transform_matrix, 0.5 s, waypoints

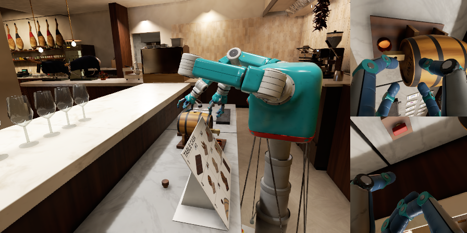R 649 -178 192, 60 21 -77, 56 58 59, 56, tips 0 -35 123, -17 0 79, 0 34 123, 10 0 102. L 350 -15 238, 36 -10 -93, 45 89 8, 46, tips 0 29 123, 30 0 123, 0 -29 123, -29 0 123. Base. Camera -48 1062 555, 50 -82 -28, -86 -51 -4
right matrix: -0.573 0.560 0.598 0.649 0.787 0.580 0.212 -0.178 -0.228 0.592 -0.773 0.192; gripper: 0.056; thumb: 0.000 -0.035 0.123; index: -0.017 0.000 0.079; middle: 0.000 0.034 0.123; ring: 0.010 0.000 0.102
left matrix: -0.817 0.447 0.364 0.350 0.443 0.891 -0.099 -0.015 -0.369 0.081 -0.926 0.238; gripper: 0.046; thumb: 0.000 0.029 0.123; index: 0.030 0.000 0.123; middle: 0.000 -0.029 0.123; ring: -0.029 0.000 0.123
base: 0.000 0.000 0.000

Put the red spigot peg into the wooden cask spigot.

right matrix: -0.789 0.115 0.603 0.652 0.281 0.941 0.189 -0.181 -0.545 0.319 -0.775 0.142; index: -0.017 0.000 0.080; middle: 0.000 0.035 0.123; ring: 0.013 0.000 0.098
left matrix: -0.817 0.447 0.364 0.349 0.443 0.891 -0.099 -0.015 -0.368 0.081 -0.926 0.238; thumb: 0.000 0.030 0.123; middle: 0.000 -0.030 0.123; ring: -0.030 0.000 0.123
